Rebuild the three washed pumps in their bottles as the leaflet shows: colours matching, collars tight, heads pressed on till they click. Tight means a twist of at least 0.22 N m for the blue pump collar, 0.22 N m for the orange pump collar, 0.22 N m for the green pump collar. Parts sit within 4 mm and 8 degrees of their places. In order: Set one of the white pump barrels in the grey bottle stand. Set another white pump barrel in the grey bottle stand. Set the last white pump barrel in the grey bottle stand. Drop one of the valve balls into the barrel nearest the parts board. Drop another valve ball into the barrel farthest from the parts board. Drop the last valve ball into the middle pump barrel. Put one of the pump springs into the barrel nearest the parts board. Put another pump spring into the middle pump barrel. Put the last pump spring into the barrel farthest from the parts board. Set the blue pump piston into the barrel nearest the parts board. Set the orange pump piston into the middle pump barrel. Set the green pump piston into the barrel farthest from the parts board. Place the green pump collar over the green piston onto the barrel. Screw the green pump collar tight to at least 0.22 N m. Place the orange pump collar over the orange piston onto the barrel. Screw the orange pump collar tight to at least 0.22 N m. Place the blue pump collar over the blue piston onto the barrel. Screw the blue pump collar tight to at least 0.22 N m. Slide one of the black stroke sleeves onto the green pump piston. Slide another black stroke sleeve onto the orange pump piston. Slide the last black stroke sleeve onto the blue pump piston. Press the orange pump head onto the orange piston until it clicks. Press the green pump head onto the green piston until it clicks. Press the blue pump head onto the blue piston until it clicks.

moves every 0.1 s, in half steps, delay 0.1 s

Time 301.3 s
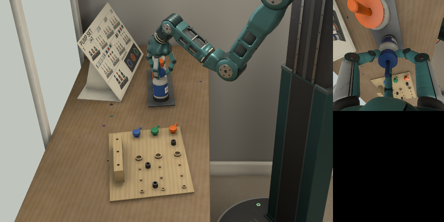C534 R477739675496600501566504425039t500471651i523513651m476514651e542709629

R498498499500604500500t500525489i469482481m532481480
R498498499500614500500t500522491i473484484m528484484
R499498502502616501500t500511496i485491494m515491494
R499498502502618501500t500501500i499500500m500500501
R499498502501566498500t500499500i501500500m499500500
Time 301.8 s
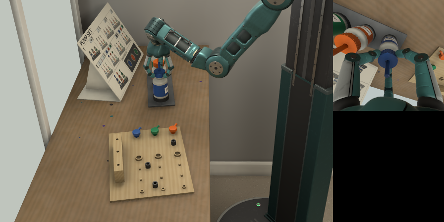C534 R477739674498600505467504406040t500471651i524514651m475514652e529702629

R500500503501470498500t500499499m499500499
R502500501500406500500t500499499
R504500501499388502500
R502498501499386502500
R502500501500384500500
